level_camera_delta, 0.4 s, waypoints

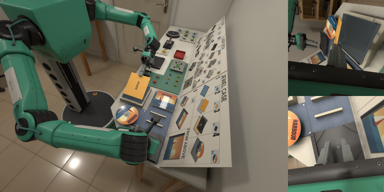R 43 528 229, 25 84 48, 89 0 -46, 24. L 5 478 586, -32 49 -81, 18 87 46, 0. Base. Camera 1426, 3 75 66, 100 -5 0

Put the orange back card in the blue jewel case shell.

R500529498 L497522498500501499500 B500500500
